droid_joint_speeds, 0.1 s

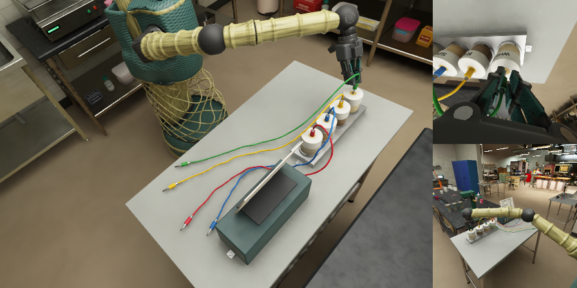R joints 113 11 65 51 93 81 -108, 1052 -112 172, 38 -29 -88, 57 82 -2, 14. Torso joints 479. Camera 1136 -1063 968, -41 45 -79, 85 51 -15

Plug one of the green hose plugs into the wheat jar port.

[-0.06, -0.01, -0.01, -0.02, -0.02, -0.05, 0.01, 1.00, 0.000]
